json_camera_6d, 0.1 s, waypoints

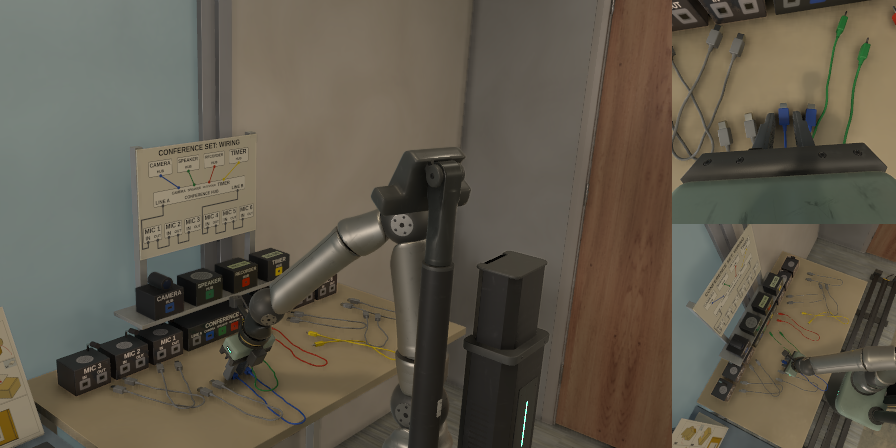R -230 333 1631, -39 72 58, 69 -18 70, 25. Base. Camera 806, 4 -96 -28
{"arm": {"position": [-0.230, 0.333, 1.631], "rotation": [-0.607, -0.672, 0.424, 0.691, -0.183, 0.699], "gripper": 0.025}, "base": [0.000, 0.000, 0.000]}

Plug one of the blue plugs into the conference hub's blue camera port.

{"arm": {"position": [-0.230, 0.332, 1.631], "rotation": [-0.598, -0.674, 0.433, 0.697, -0.172, 0.696], "gripper": 0.000}, "base": [0.000, 0.000, 0.000]}
